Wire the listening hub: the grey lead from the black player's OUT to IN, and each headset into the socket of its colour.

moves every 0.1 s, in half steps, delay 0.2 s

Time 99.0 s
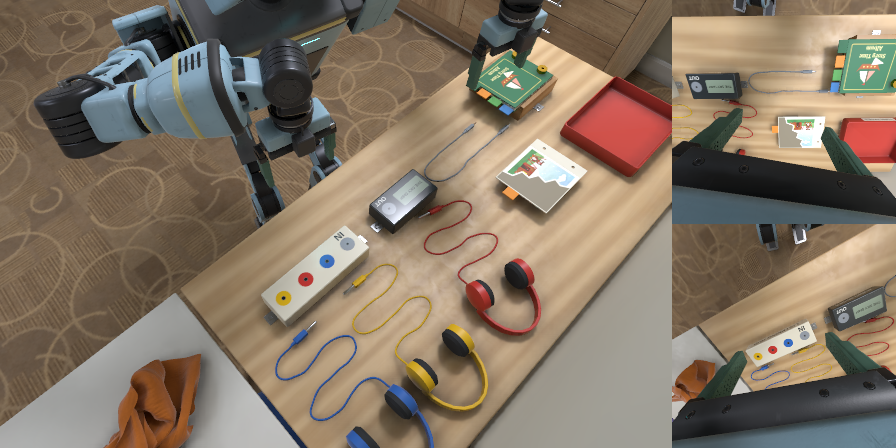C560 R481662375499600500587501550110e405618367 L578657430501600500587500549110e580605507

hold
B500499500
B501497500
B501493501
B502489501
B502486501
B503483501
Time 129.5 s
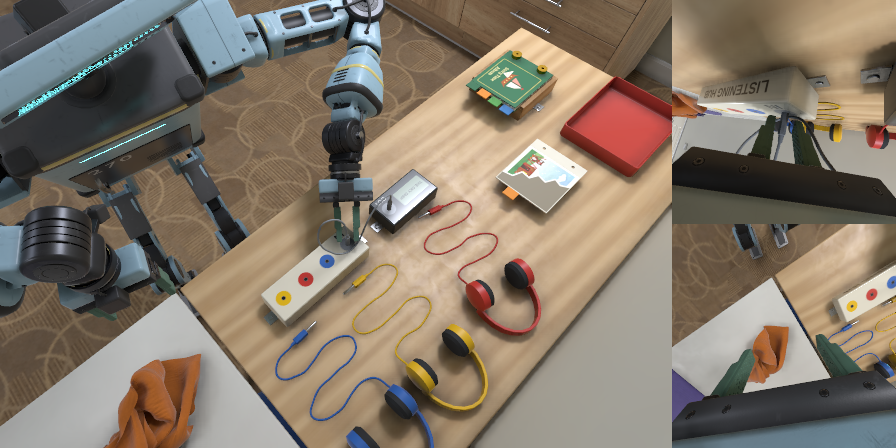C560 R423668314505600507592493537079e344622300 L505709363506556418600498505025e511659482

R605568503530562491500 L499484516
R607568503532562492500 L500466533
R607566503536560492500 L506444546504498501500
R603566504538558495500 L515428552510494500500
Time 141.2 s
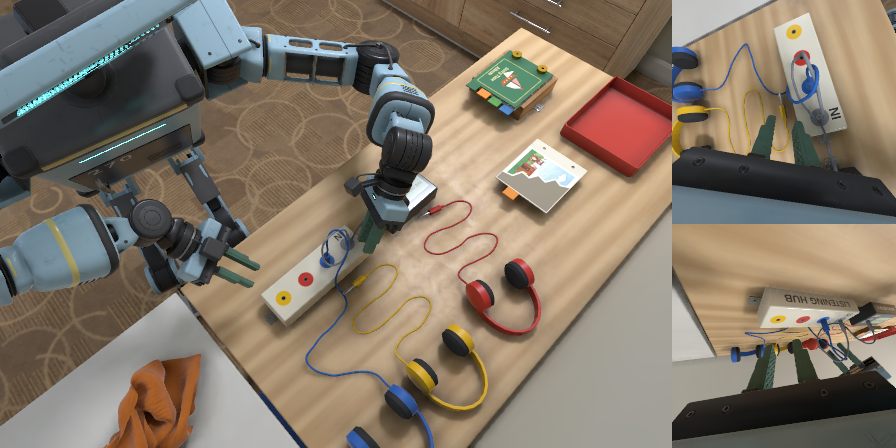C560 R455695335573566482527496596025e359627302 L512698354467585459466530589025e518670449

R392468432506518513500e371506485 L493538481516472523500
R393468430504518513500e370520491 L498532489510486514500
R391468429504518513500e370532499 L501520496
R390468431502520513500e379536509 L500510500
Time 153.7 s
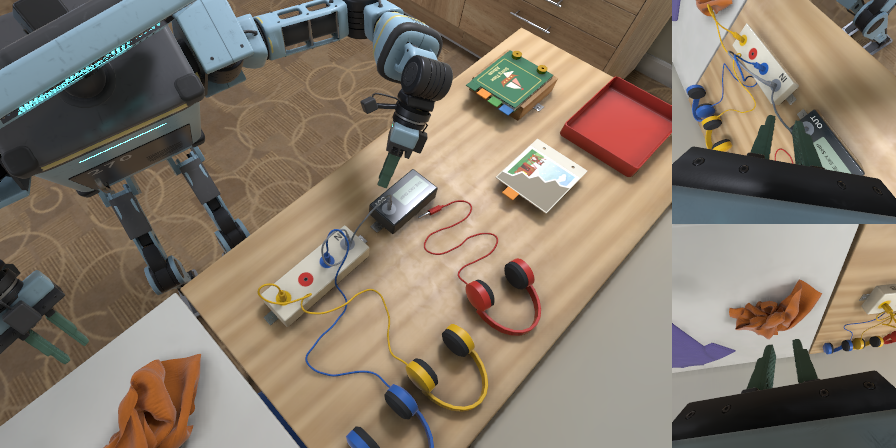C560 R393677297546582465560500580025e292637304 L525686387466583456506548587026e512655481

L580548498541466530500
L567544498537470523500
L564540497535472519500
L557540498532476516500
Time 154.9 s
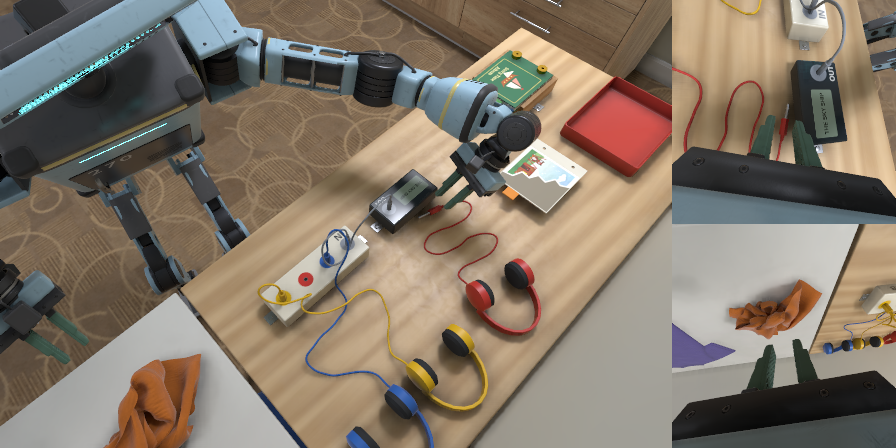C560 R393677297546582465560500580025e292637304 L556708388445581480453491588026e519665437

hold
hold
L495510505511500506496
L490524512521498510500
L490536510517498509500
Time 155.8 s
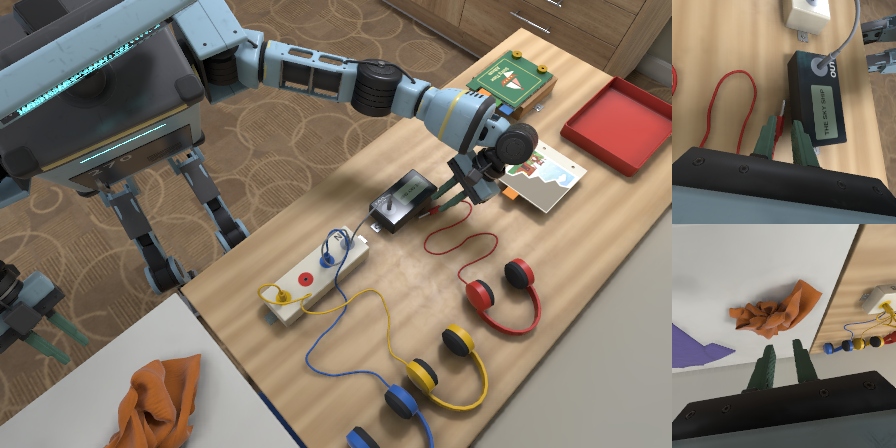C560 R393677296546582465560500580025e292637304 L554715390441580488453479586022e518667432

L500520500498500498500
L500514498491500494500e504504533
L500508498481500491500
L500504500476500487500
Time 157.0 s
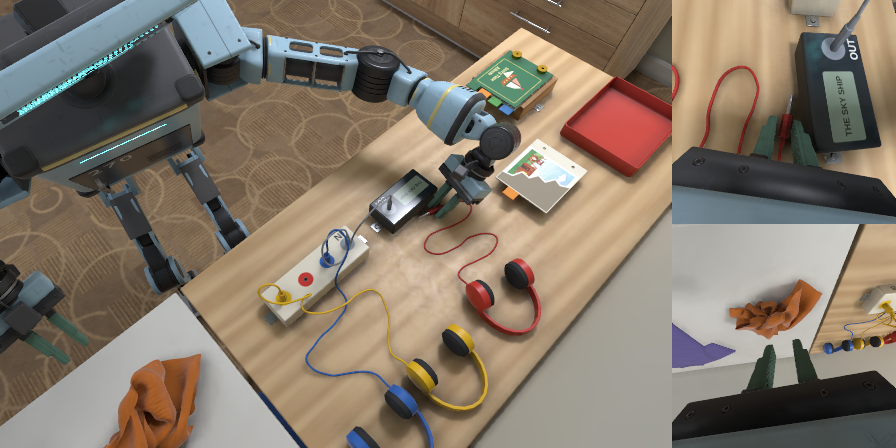C560 R393677296546582465560500580025e292637304 L554721390450582473452500588022e518671448

hold
hold
hold
L500494500
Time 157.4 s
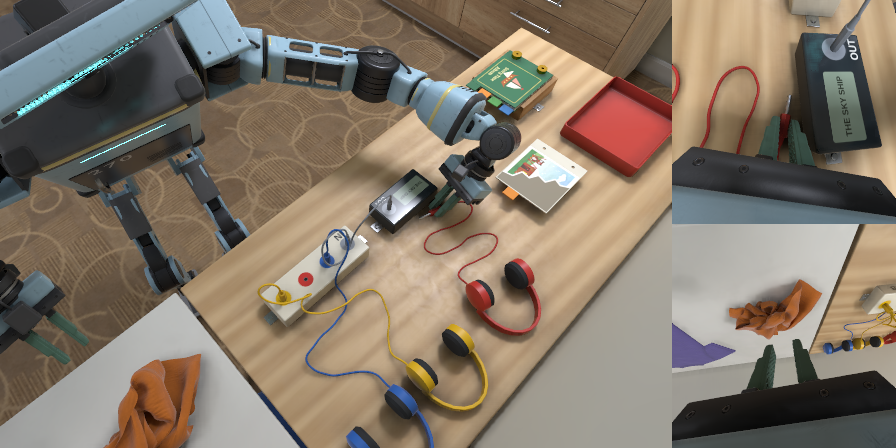C560 R393677296546582465560500580025e292637304 L554721390450582473452500588014e518671447

L497474495496504497500
L491450484491508492500
L477434461477520480500
L462426440465530469500
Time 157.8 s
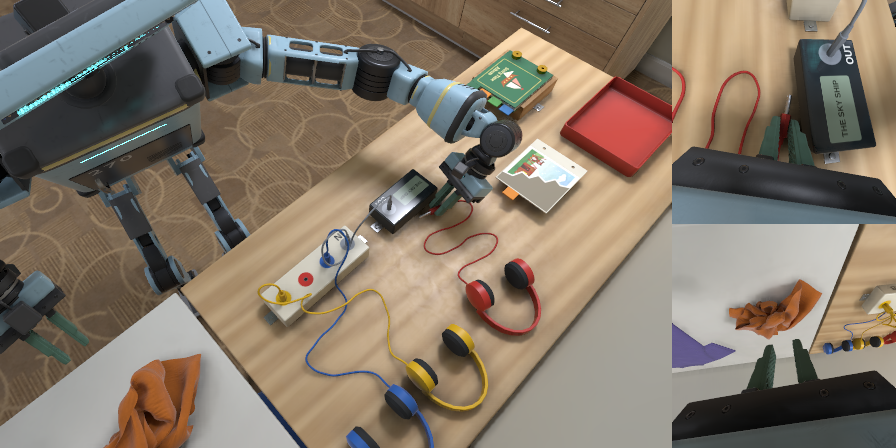C560 R394677296546582465560500580025e292637304 L554718389450582472454502589013e518671448

L454422427458538460500
L449420420457542456500
L444426417458544452500e499486516
L435436419458544450500e499486514
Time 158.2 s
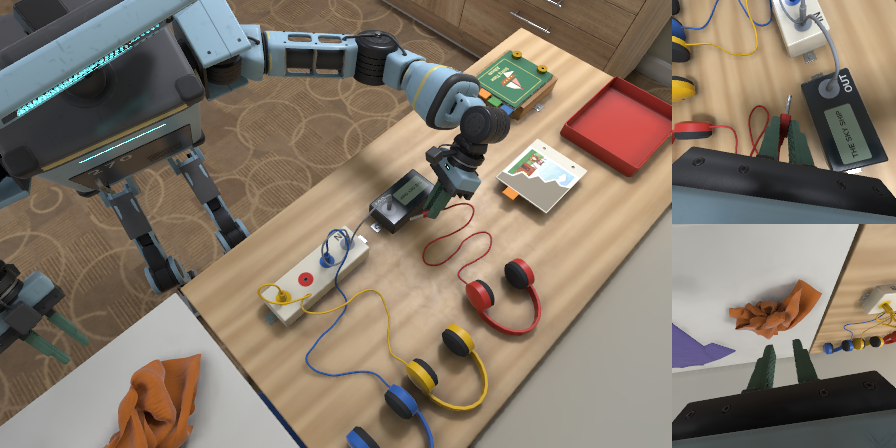C560 R393677297546582465560500580025e292637304 L546702376464585461481534592013e518667456

L420456427463542449500e499490514
L407472432465542447500
L400482435468542443500
L398482435470540442500
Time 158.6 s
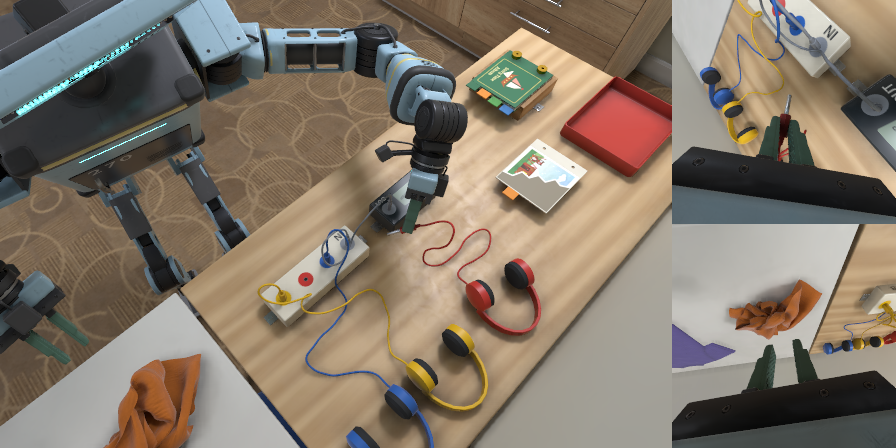C560 R393677297546582465560500580025e292637304 L531690359482583447527556578013e518664459

L396484436474538440500
L395484438477538439500
L395488451479536435500
L396494467480534433500
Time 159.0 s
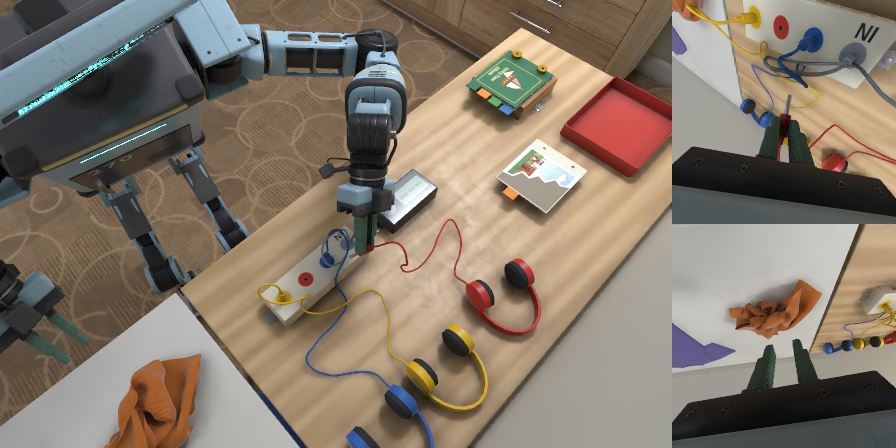C560 R393677297546582465560500580025e292637304 L510687345500574433571547553014e518667456

L403514497483530436500e498520475
L417534522486526445500e493520493
L447548523490516466500
L477554512497506485500
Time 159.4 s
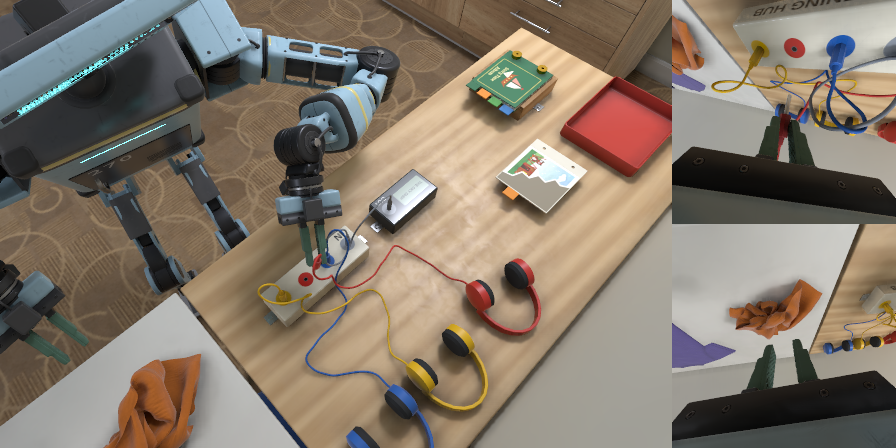C560 R393677296546582465560500580025e292637304 L488688340515561423595511528014e518671447

L493542503499502496500
L498526500500500498500
hold
L502504500
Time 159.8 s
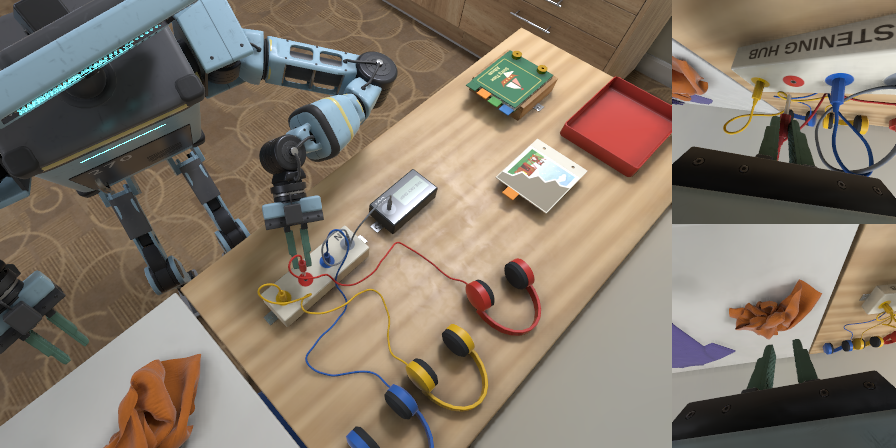C560 R394677296546582465560500580025e292637304 L483698342518557420597501523014e517677448

hold
hold
L500500500
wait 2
L500502500
L500506498
L500510498500500498500
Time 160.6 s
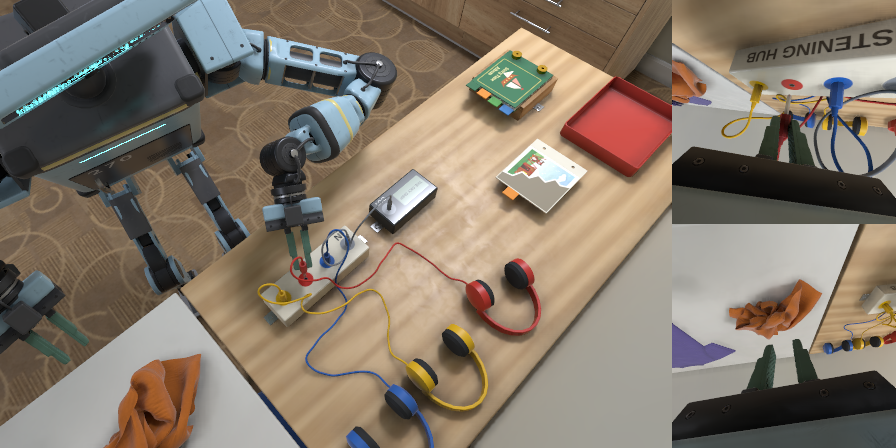C560 R393677296546582465560500580025e292637304 L483699342519557420597500523014e517677448

L500512500
L500512500
L500512500
L500512500
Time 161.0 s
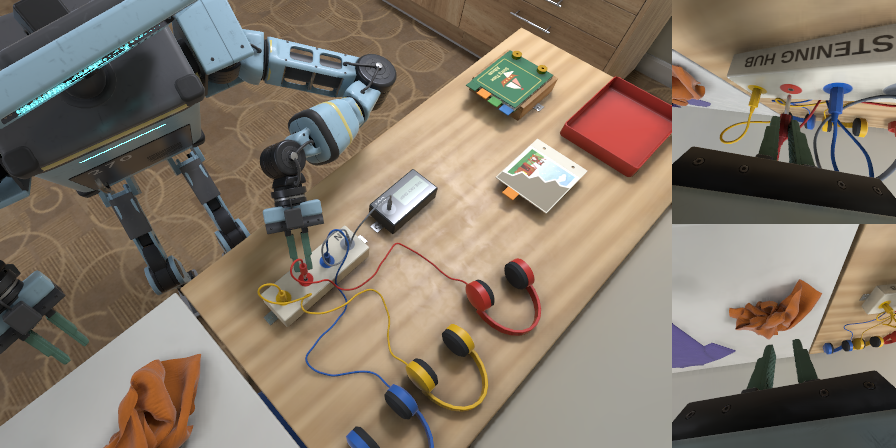C560 R393677296546582465560500580025e292637304 L483701342519557420597499523014e516678448

L500512500
L500510500
L500510500
L500512500
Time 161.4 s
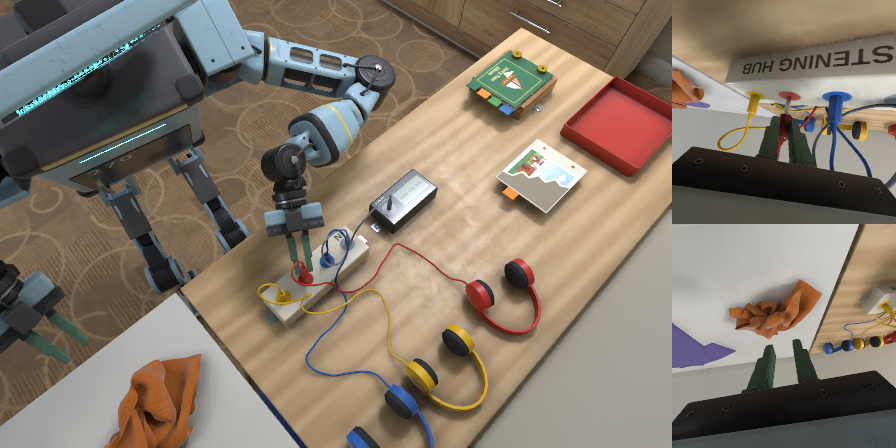C560 R393677297546582465560500580025e292637304 L483703342519558421597499523014e516680449

L500512500
L500512500
L500514500
L500516500
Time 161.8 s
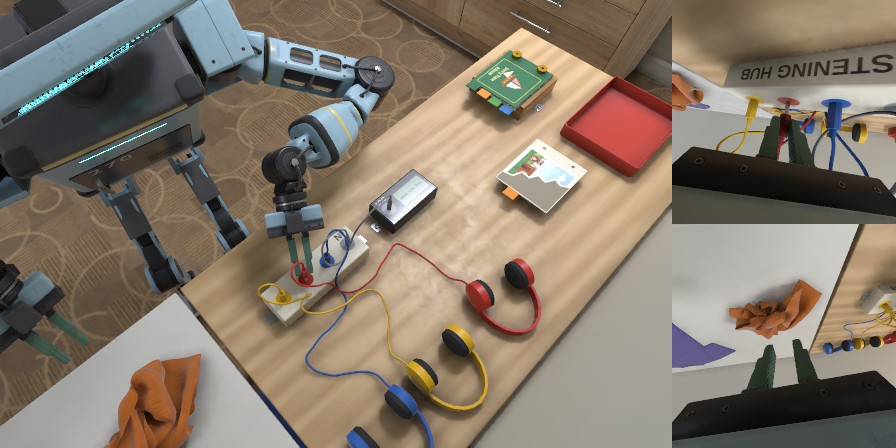C560 R393677297546582465560500580025e292637304 L483705342519557420597499523014e516681449

L500516498
L500516498
L500520500
L500524498
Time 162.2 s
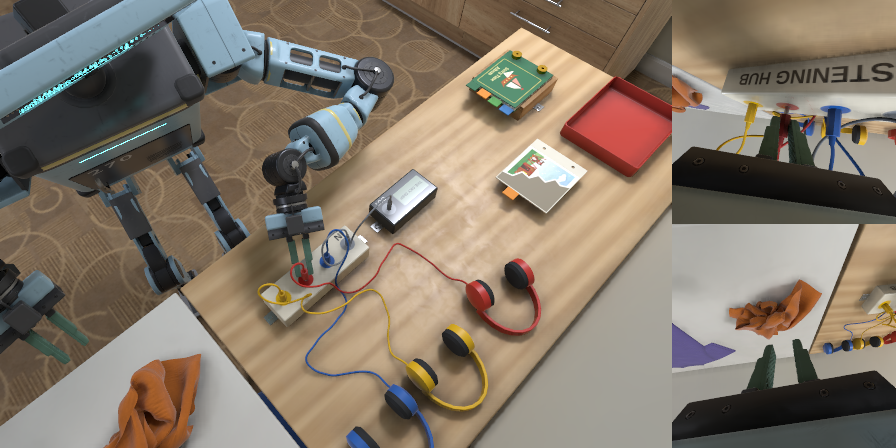C560 R393676297546582465560500580025e292637304 L483707342519557420597499523014e515682450

L500526498
L500526498
L500526498
L500526498
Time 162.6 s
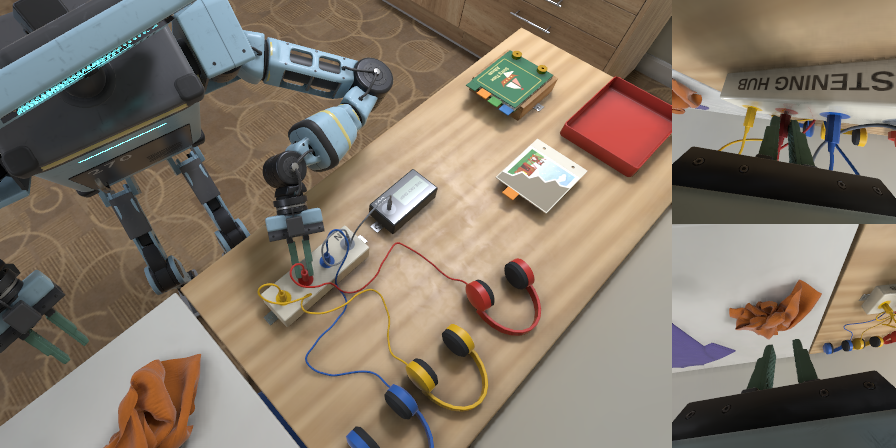C560 R393677297546582465560500580025e292637304 L483709343520556420597499523014e515683450

L500526498
L500530498
L500536498
L502502498500500500500
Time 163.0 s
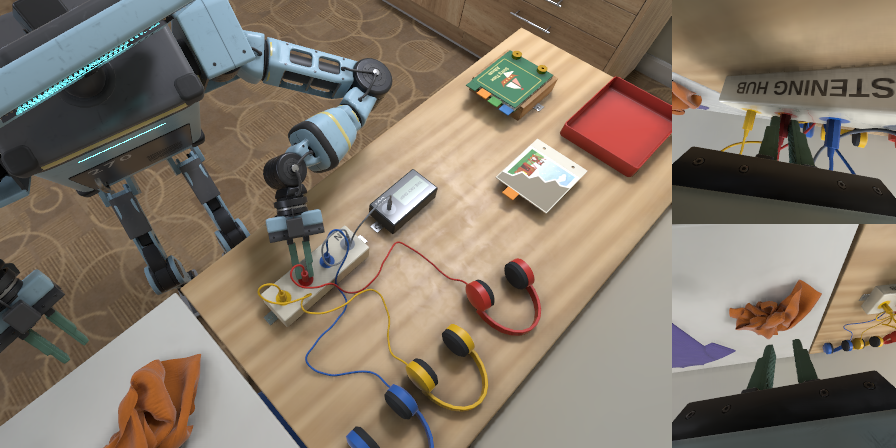C560 R393676297546582465560500580025e292637304 L483710342520555419597499523014e515683451

L500502498506500501500
hold
hold
hold
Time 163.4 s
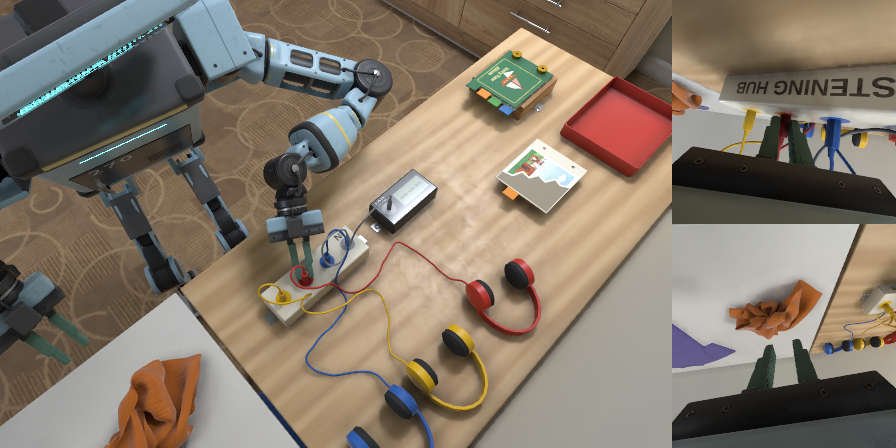C560 R394677296546582465560500580025e292637304 L483710342520556420597499523014e515684451

hold
L500502500502500500500
L500500500504500503500
L500498500
hold
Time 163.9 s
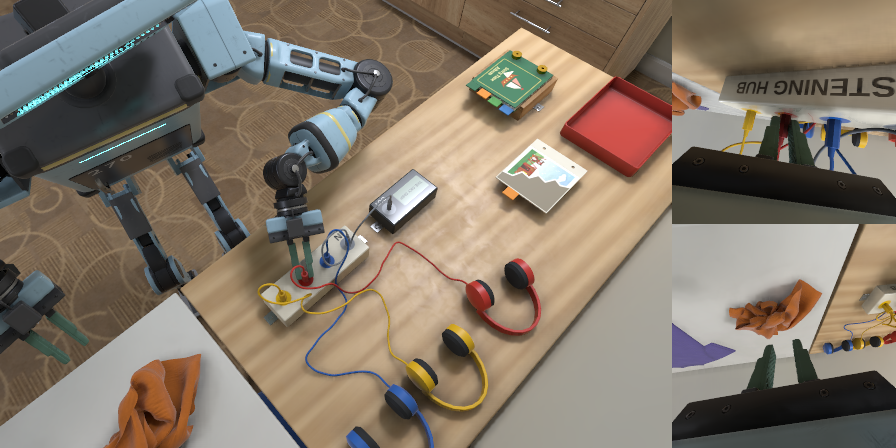C560 R393677297546582465560500580025e292637304 L483710342520556420597499523014e515684451

hold
L500498500502500500512
hold
hold
hold
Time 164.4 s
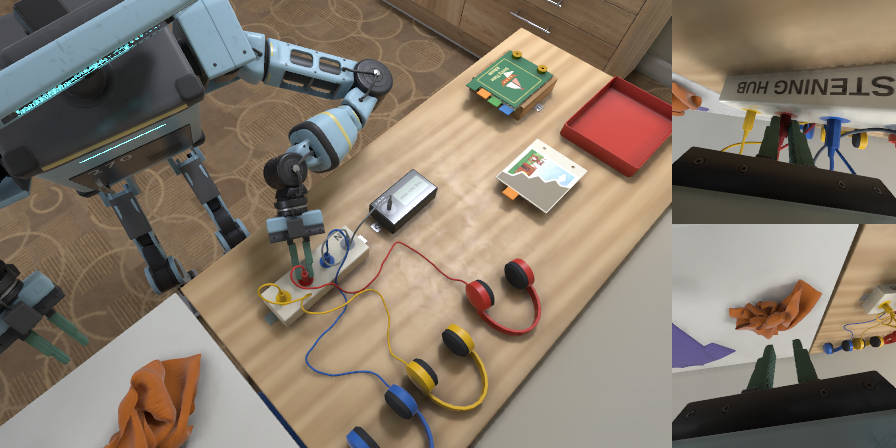C560 R394677296546582465560500580025e292637304 L483710342519557420597499523015e515683450

L497494508500500500500
L494482523
L494462535
L494442531
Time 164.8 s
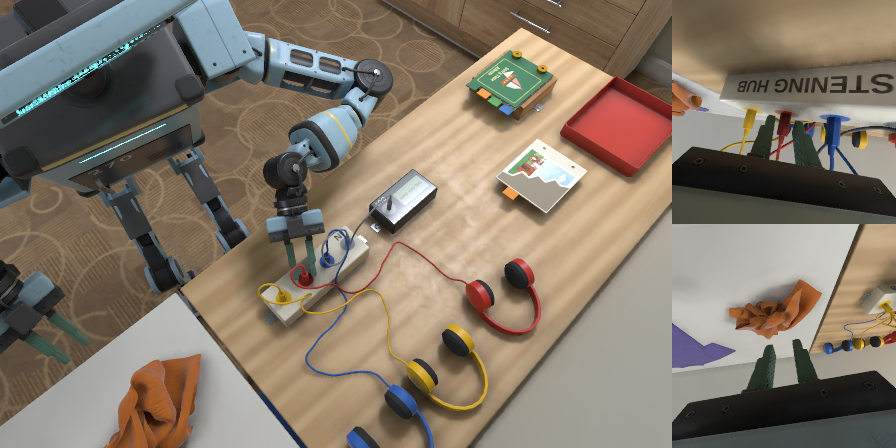C560 R394677296546582465560500580025e292637304 L483709343519557420597499523026e515683450

L497454518
hold
hold
hold
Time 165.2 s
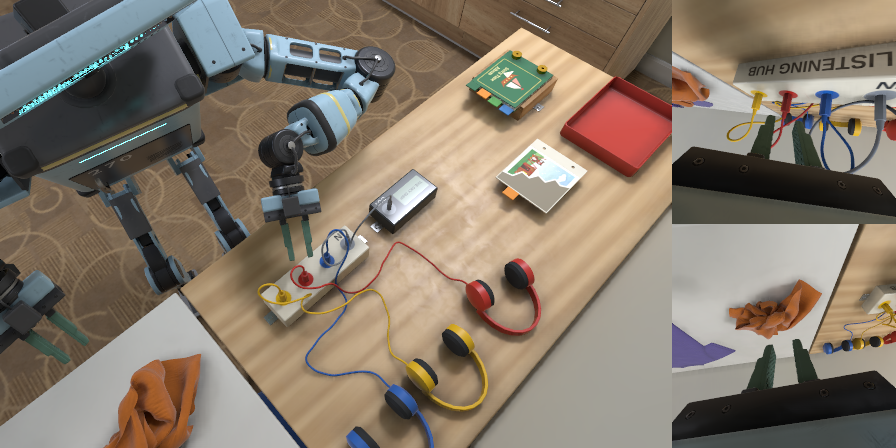C560 R393676297546582465560500580025e292637304 L482700349519557420597499523026e516678454

L500500500
R500500500500500500540 L501480496500500500540
R500500500500500500540 L503446492500500500540
R500500500500500500540 L504414489500500500540e512460470
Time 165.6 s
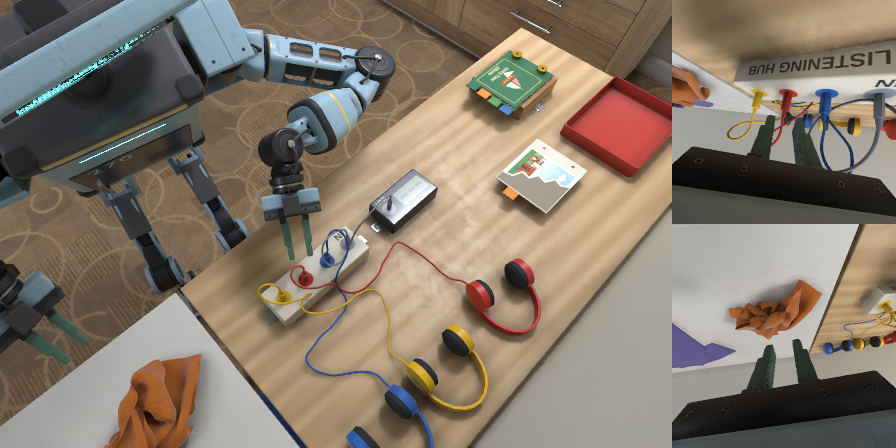C560 R393677297546582465560500580025e292637304 L482699349519557420597499523027e516677454

R500500500500500500540 L503392484500500498540
R500500500500500500540 L503390484500500498540
R500500500500500500539 L504404487502500500533
R500500500 L504426489
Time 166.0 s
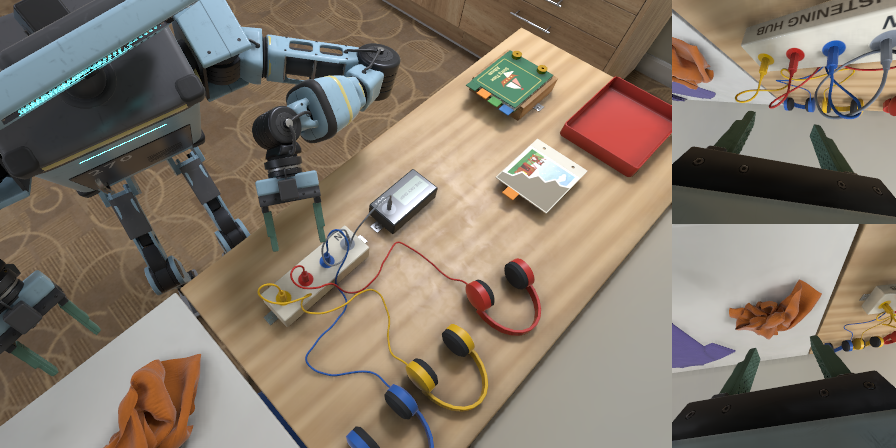C560 R393677297546582465560500580078e292637304 L482679346519557420597499523085e519670448

L502450490
L501472494
L502488498
hold
